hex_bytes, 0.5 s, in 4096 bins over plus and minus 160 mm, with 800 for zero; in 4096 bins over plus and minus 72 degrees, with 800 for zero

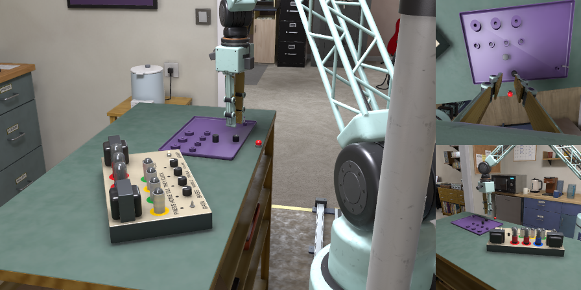R 52 502 1521, 0 100 -2, 48 2 87, 37. Base. Camera 595, 0 37 93, 100 1 0

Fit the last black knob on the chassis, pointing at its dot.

82A8D49AA8037FE7E3C98800800800
